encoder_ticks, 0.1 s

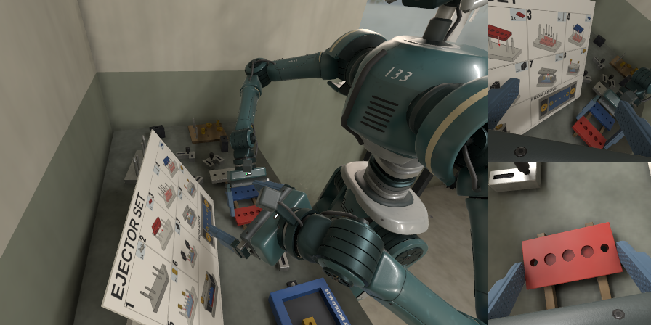R joints 71 35 -108 104 -89 36 -40, 359 -8 879, -11 58 -81, 98 18 0, 104. L joints 1 42 6 128 -97 63 -12, 429 189 1093, 52 -75 -40, -71 -64 28, 110. Torso joints 483. Base. Camera 484 503 1424, -14 -80 -58, -99 12 7
2861,2447,825,3235,1035,2460,1596,104,2062,2525,2118,3500,948,2765,1913,110,483,0,0,2048

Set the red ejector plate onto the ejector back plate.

2874,2455,828,3252,1034,2468,1612,94,2062,2525,2119,3501,948,2765,1913,110,483,0,0,2048
